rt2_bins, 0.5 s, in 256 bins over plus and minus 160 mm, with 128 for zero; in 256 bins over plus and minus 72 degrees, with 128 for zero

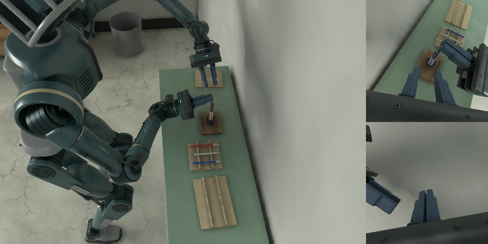R 536 17 161, 95 2 32, 2 -100 0, 2. L 548 90 162, 17 -64 -75, -97 -26 0, 28. Base. Camera 374 -865 1154, 4 61 -79, 100 -8 0

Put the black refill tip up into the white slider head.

0 127 128 121 128 128 128 198 128 128 128 128 128 128 191 128 128 128
